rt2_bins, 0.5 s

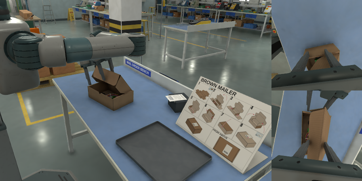R 563 -17 186, 25 1 -97, 97 3 25, 64. L 553 144 91, 3 -27 -96, 100 2 2, 69. Base. Camera -146 -1063 684, 61 67 -43, 74 -67 1

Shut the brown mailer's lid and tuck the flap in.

0 122 121 117 129 122 138 129 128 128 128 128 128 128 116 128 128 128
